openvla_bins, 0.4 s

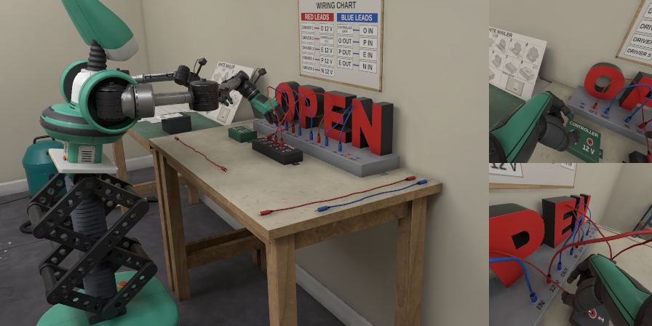R 135 -161 2009, 41 74 53, 61 20 -76, 8, tips 15 31 124, 15 64 125, 6 44 75, -10 40 66, -22 39 59. L -68 -253 2149, 68 73 -7, -41 30 -86, 11, tips 15 -28 125, 15 -65 125, 6 -44 74, -10 -40 66, -21 -39 60. Base. Camera 578, -6 -95 -31

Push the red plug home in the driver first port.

133 140 133 128 133 130 23 128 128 128 128 128 128 128 128 128 128 128 128 128 128 128 128 128 128 128 128 128 29 128 128 128 128 128 128 128 128 128 128 128 128 128 128 128 128 128 128
